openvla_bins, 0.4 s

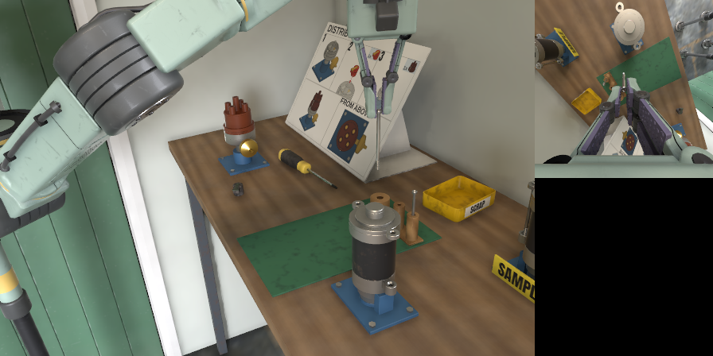R 155 -107 650, 9 88 47, -99 2 15, 8. Base. Camera 497, -9 -88 -47

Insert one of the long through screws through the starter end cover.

104 151 99 128 135 131 0 128 128 128
